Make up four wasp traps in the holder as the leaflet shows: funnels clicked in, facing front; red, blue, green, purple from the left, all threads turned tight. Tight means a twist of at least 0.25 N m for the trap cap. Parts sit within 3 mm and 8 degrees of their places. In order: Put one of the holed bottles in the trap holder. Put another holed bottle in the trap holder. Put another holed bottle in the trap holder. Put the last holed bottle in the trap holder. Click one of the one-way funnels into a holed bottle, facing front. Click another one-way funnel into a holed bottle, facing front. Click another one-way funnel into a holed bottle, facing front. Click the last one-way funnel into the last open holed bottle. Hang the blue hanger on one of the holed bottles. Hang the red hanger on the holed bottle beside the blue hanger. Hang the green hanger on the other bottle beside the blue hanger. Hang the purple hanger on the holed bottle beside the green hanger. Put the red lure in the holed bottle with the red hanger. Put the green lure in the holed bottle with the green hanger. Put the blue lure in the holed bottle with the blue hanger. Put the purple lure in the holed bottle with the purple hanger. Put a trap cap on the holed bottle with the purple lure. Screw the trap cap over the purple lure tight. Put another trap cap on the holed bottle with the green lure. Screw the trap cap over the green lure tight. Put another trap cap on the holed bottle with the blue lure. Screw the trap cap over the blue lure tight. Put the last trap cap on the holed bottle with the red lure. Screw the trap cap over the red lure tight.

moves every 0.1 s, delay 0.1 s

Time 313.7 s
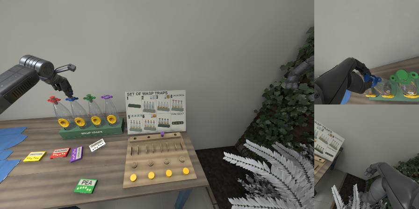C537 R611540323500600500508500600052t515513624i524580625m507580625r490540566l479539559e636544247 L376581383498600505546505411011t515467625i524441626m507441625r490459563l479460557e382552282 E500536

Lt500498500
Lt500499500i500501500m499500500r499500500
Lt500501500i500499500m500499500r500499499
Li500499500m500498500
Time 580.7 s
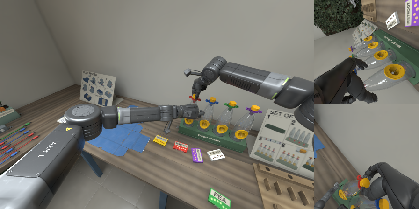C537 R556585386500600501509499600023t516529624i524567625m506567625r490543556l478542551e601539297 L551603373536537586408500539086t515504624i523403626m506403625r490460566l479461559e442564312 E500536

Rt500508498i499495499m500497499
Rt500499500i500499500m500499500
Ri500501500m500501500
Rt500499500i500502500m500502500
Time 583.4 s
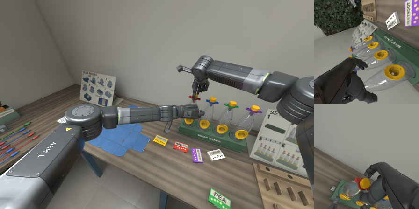C537 R556585387499600500550500587050t515514624i524579625m507580625r490541566l479539559e592537302 L551603373536537586408500539086t515504624i523403626m506403625r490460566l479461559e442565312 E500536

R499506498
hold
hold
Rt500503500i500497500m500497500
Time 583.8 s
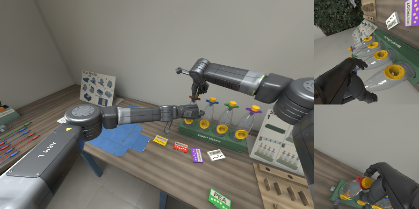C537 R556588387500600500553500585050t515514624i524579625m507580625r490541566l479539559e592538302 L551603373536537586408500539086t515504624i523403626m506403625r490460566l479461559e442565312 E500536

Rt500508500i500495500m500492500
Rt500505500i500495500m500490500
Rt500504500i500495500m500495500
Rt500503500i500495500m500496500
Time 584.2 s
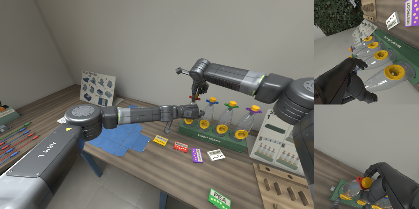C537 R556588387500600500553500585039t515520624i524574626m507573625r490541566l479539559e592538302 L551603373536537586408500539086t515504624i523403626m506403625r490460566l479461559e442565312 E500536

hold
Rt500501500i500499500m500499500
Rt500505499i500498499m499498499r500500499l500500499
Rt501510498i500496499m499496498r500500497l500500497
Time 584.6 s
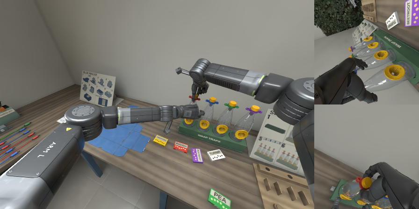C537 R556588387500600500552500585035t515520625i524570626m507570626r490541566l479539559e592538302 L551603373536537586408500539086t515504624i523403626m506403625r490460566l479461559e442565312 E500536

hold
Rt500510498i499495499m500494499r500500497
Rr500500497l501501498
Rl501501498
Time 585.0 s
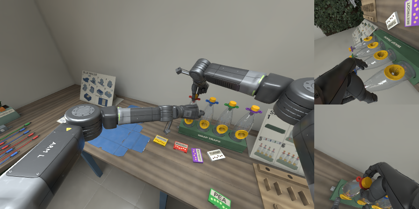C537 R556588387500600500552500585033t515522624i524570625m506570625r490541563l479539557e592538302 L551603373536537586408500539086t515504624i523403626m506403625r490460566l479461559e442565312 E500536

Rr500500497l501501498
Rl500500498
Rr500501497l500500498
R499499499500499500500
R499498500500496500500r500501498l500501498
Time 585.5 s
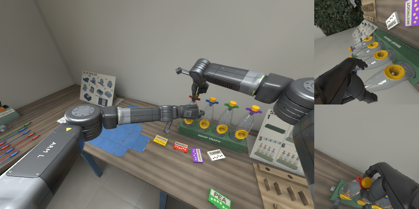C537 R556588387500600500552500585033t515522624i523570625m506570625r490541559l479540553e592538302 L551603373536537586408500539086t515504624i523403626m506403625r490460566l479461559e442565312 E500536

R500498500500494501500
R500498499500493501500r500501498
R499499498500493500500e505500497
R498499498501492500500
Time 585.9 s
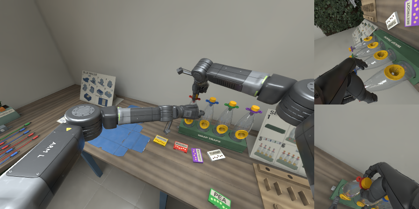C537 R557588388499600500546501589033t515522624i523570625m506570626r490542557l478541551e593539302 L551603373536537586408500539086t515504624i523403626m506403625r490460566l479461559e442565312 E500536

R498499499501494500500
R499499499500497500500
Rt500505499i500497499m500497499
Rt499500500i500499500m500499500
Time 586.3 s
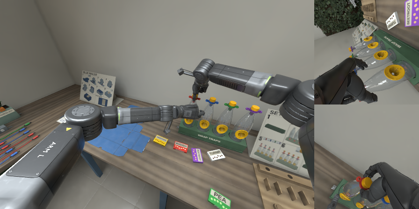C537 R556588388500600500540500592033t515522624i523570625m506570625r490542556l478541551e595539301 L551603373536537586408500539086t515504624i523403626m506403625r490460566l479461559e442565312 E500536

Rt500499500i500501500m500501500
Rt500499500i500502500m500502500
Rt500499500i500503500m500503500
Rt500498500i500503500m500503500
Rt500495500i500506500m500507500r500500503l500500502
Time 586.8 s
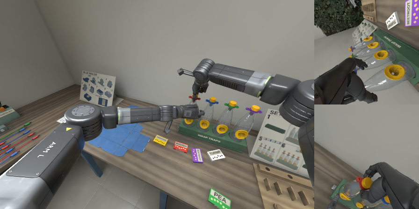C537 R556588388500600500540500592037t515520624i524572625m506572626r490542556l478541551e595539301 L551603373536537586408500539086t515504624i523403626m506403625r490460566l479461559e442564312 E500536

Rt500496500r500499504l500499503
Rr500497504l501497504
Rm500501500r500499505l501498505
R499496499r500499504l500500503
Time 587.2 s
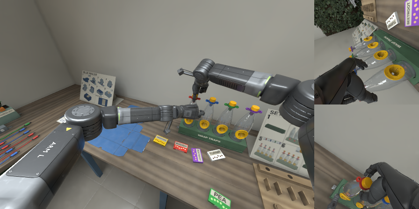C537 R556588388500600500540500592047t515516624i524578625m506579626r490541560l478540554e595539301 L551603373536537586408500539086t515504624i523403626m506403625r490460566l479461559e442564312 E500536

R499491499r500501503l500500503
R499487499r500500502
R499486499r500500502l500500502
R499489498
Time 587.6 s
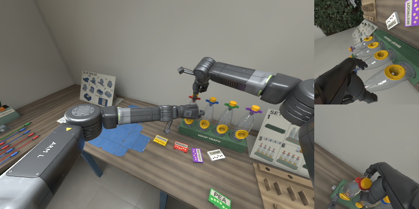C537 R556586388500600500540500592048t515516624i524578625m506579626r490540564l479539558e595538301 L551603373536537586408500539086t515504624i523403626m506403625r490460566l479461559e442564312 E500536

R499493498
hold
Rl501500500
hold
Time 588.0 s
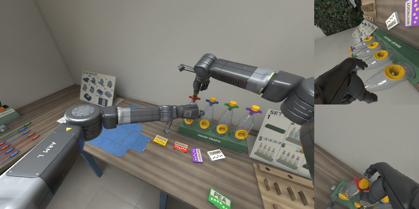C537 R557583388500600500540500592048t515516624i524578625m506579626r490540566l479539559e594537301 L551603373536537586408500539086t515504624i523403626m506403625r490460566l479461559e442564312 E500536

hold
R498485499 L480492492496494497500
R500472497e498486496 L461483486492488494500
R507463487501498500500 L446477482489483492500
R516465475500496499500 L446476482490483492500
